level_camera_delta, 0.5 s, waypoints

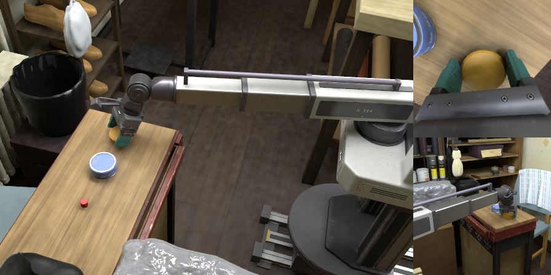R -210 1036 930, -39 91 -16, -38 0 92, 72. Base. Camera 1796, 5 74 67, 100 -6 0

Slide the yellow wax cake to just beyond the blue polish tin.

R500494500500500500518 B500500500
